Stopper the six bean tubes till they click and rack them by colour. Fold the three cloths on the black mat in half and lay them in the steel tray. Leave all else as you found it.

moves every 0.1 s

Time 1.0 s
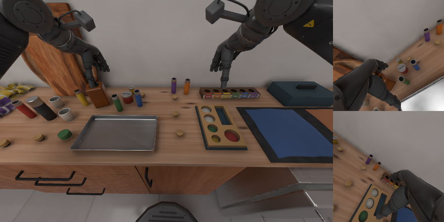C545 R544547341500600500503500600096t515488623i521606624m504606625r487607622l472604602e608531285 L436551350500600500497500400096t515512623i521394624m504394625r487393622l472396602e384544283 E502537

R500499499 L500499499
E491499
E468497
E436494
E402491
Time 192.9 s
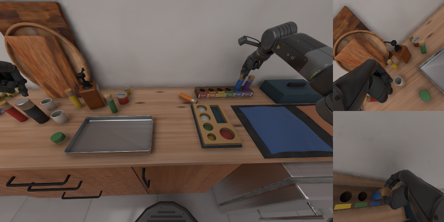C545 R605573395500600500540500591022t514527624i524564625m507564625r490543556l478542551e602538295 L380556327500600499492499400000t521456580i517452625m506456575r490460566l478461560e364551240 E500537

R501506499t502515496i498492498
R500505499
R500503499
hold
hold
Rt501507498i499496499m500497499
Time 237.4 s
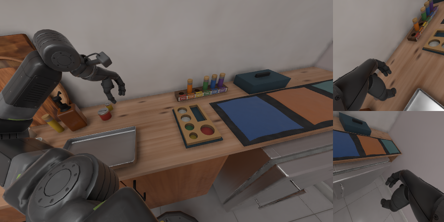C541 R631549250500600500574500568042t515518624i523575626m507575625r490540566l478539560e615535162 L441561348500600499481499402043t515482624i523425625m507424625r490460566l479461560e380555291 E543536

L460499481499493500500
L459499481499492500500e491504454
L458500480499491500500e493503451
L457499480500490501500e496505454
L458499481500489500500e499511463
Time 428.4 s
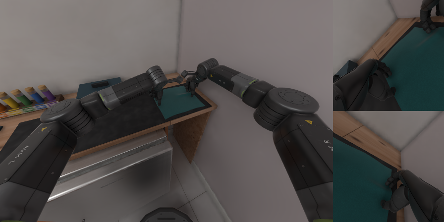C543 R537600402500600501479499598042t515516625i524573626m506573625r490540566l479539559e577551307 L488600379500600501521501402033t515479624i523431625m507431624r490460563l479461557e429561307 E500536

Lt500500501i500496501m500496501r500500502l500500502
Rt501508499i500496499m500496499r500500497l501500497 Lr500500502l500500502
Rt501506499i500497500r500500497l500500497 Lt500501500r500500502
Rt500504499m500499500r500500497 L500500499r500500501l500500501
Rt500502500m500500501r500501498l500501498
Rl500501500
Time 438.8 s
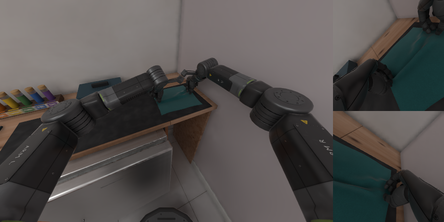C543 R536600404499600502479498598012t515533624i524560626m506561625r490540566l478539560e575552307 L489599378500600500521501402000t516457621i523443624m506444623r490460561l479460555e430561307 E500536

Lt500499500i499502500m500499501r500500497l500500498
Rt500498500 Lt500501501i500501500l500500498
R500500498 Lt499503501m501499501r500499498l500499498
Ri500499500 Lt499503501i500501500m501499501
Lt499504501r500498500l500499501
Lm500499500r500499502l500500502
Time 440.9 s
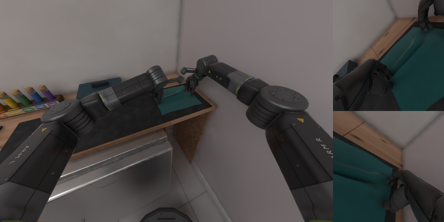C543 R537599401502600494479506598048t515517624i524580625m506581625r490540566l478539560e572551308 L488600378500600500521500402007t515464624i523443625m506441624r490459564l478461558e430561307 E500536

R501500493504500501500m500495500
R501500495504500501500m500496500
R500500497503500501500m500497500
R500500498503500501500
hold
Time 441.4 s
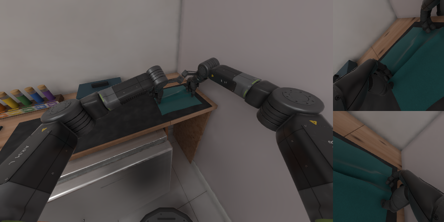C543 R537599400500600500479500598045t515517624i524577625m506576626r490540566l478539560e579551306 L488600378500600500521500402007t515464624i523443625m506441624r490459564l478461558e430561307 E500536

hold
hold
R500499497t500503500i500496500m500495499
Rt500509500i500491500m500490500
R500499496t500503500i499499500m500498500
R500499496t500512498i499495499m500495498r500500498l500500498
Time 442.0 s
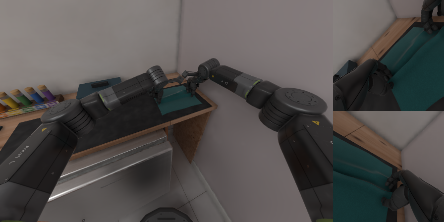C543 R537599399500600500479500598034t515522624i524572625m506571625r490540566l478539560e580551306 L488600378500600500521500402007t515464624i523443625m506441624r490459564l478461558e430561307 E500536

R501499495t501519495i499491498m500491497r500500497l501500497
R501499496t501520495i499489498m500489497r500500497
R500498496t501514496i499492498m499492498r500500497l501501497
R500498496t501508498i500494499m499494499r500500497
R500498496i500495499m500495499r500500497l500500498
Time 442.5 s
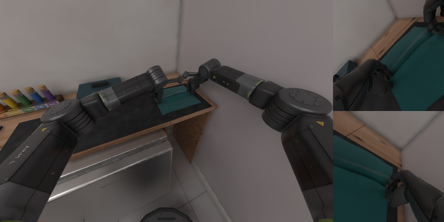C543 R538599398500600500479500598000t517544619i523559623m506559622r490540561l479540555e582551305 L488600378500600500521500402007t515464624i523443625m506441624r490459564l478461558e430561307 E500536

R501499496i500496500m500496500r500500497l500500498
Rt500500501i500499501m500498501l500500498
Rt499497502m500500501r500501497l500501498
Rt499496502i500500501l500501498
Rt499496502m500500501r499501499
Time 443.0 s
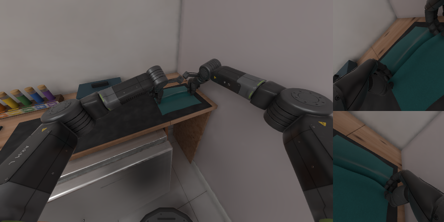C543 R538600397500600500479500598002t516540622i523558624m506557623r491541557l479541552e583550305 L488600378500600500521500402007t515464624i523443625m506441624r490459564l478461558e430561307 E500536

Rt499496502r499502500l500501500
Rt499491502i501505501m500506502r500499507l500499506
Rt499490502i501507501m500508501
Rt500492501l500499504
Rr500500502l500500502
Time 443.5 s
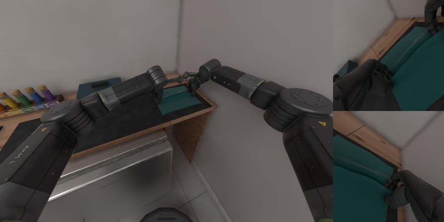C543 R538600397500600500479500598020t515530624i524565625m506565625r490540564l478540557e583551305 L488600378499600500521500402007t515464624i523443625m506441624r490459564l478461558e430561307 E500536

Rt500497500r500500502
Rt500505500i500496500m500496500r500500502l501499502 Lt500497499i500501500m500501500
Ri500495500 Lt501490497i500504499m500504499r500500499l501500499
Ri500494500m500495500 Lt502483494i499508498m499508497r500500497l501499497
Rt500504500i500494500m500495500 Lt502483493i499508497m499508496
Rt500504500i500494500m500495500 Li498508497r500500497l501500498
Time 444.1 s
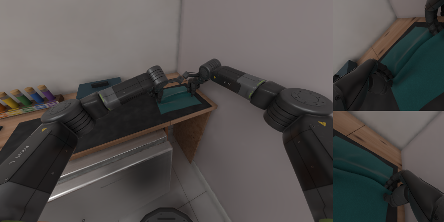C543 R538599397500600500479500598010t515534624i524559626m506560625r490540566l479539560e583550305 L488600378500600500521500402000t516458622i524445625m506445623r490459562l479460556e430561307 E500536

Rt500504500i500493500m500495500 Lr500500497l500500498
Rt500505500i499493499m500495500 Lm500505498l500500498
Rt500505500i499492499m500495500 Lr500499497l500500498
Rt500505500i500493499m500495500 Ll500499498
Rt500507499m500494499 Lt502486494i499509497r500499498l500499498
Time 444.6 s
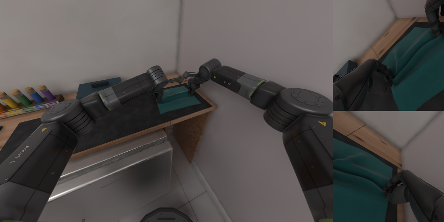C543 R538599397500600500479500598000t515538625i525552626m506554626r490540566l479539560e583550305 L488600378500600500521500402000t515457622i523445625m506446623r490459558l478460553e430561307 E500536

Rt500506499i499497499m500497499 Lr500499498
Rt501515495i497494498m500493496r500500499l500501499 Lm500506498l500499499
Rt503523491i496490496m499489494r500500497l500500497 Lt502485494r500499499
Rt503527489i496488495m499487493l501500497
Rr500500497l501500497 Lm499506497
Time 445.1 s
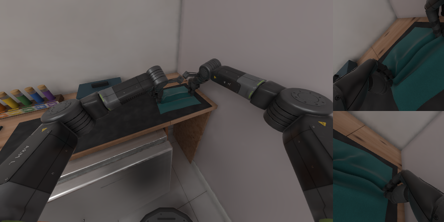C543 R538599397500600500479500598000t515539625i525550626m507553626r490540563l479539557e583550305 L488600378500600500521500402000t516457622i524445625m507446624r490457556l478458551e430561307 E500536

Rr500500497l501501497 Li498509497
Rr500500497
Rr500500497l500500498 Lt502484493
Rr500500497l500500498 Li498510496
Rl500500498
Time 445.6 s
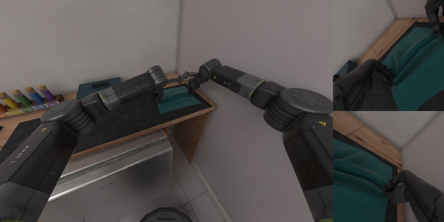C543 R538599397500600500479500598000t515539625i525550626m508553626r491540558l479540553e583550305 L488600378500600500521500402000t516457622i524445625m506446623r490457556l478458551e430561307 E500536

Rr499501498l500501498
hold
Rr500501499l500501499
Rr500502499l500501499
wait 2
R499499498r500501499
R499498498 L500497499
R499496499 L500496499
R500495499 L500494498
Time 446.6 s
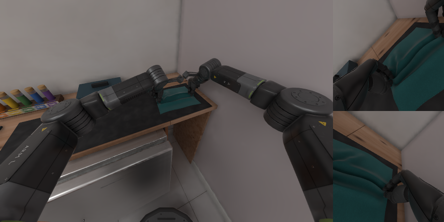C543 R538599397500600500479500598000t515539625i525549626m508553626r490543556l478542551e583550305 L489599378499600500521500402000t516457622i524445625m506446623r490457556l478458551e430561307 E500536

R500492499 L499493498
R500490498 L499491499
R500488499 L499489499
R499488499 L500488499
R499487499 L500487499
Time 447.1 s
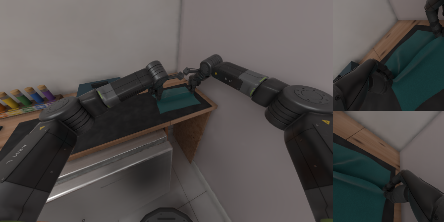C543 R538595397500600500479500598000t515539625i525549625m508553626r490543556l478542551e583548305 L489595378500600500521500402000t516457622i524445625m506446624r490457556l478458551e430559307 E500536

R499486498 L499486499
R500486499 L499486499
R500487499 L500487499
R499488499 L500488499
R499489499 L500490499
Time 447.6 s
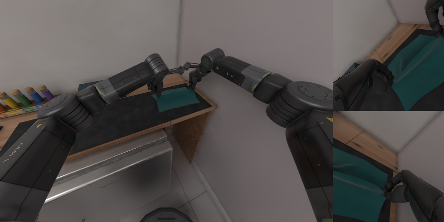C543 R538589397500600500479500598000t515539625i525549625m508553626r490543556l478542551e582546305 L488589378499600500521501402000t516457622i524445625m506446624r490457556l478458551e430557307 E500536

R500492499 L499492499
R500494498 L499494498
R500496498
L500497499
hold
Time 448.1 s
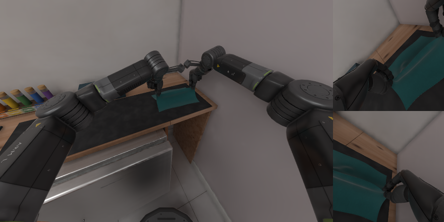C543 R538587397500600500479500598000t515539625i525549625m508553626r490543556l478542551e582545305 L488587378499600500521500402000t516457622i524445625m506446624r490457556l478458551e431555307 E500536

hold
hold
R499497499 L499497498
R499494499 L499495498
R499491498 L499491498
R499488498 L499489499
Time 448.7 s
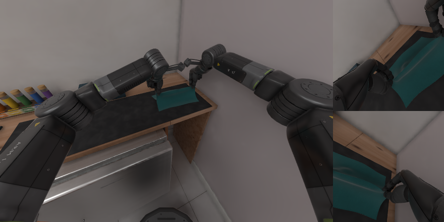C543 R538585397500600500479500598000t515539625i525549625m508553626r490543556l478542551e582544304 L488585377500600500521500402000t516457622i524445625m506446624r490457556l478458551e431555307 E500536

R499486497 L499486498
R498484497 L498484498
R498484497 L498483497e501489500
R497483498 L498484497
R497483497 L498484498
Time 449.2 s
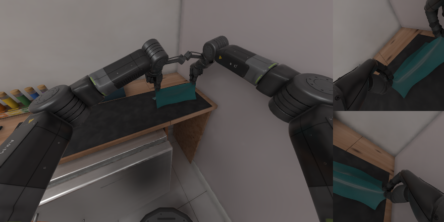C543 R537578397500600500479500598000t515539625i525549625m508553626r490543556l478542551e581541304 L488578377499600500521501402000t516457622i524445625m506446624r490457556l478458551e431550307 E500536

R497484497 L497484498
R498484497 L498484497
R498484497 L498484496
R498484496 L497484496
R497484496 L497483497
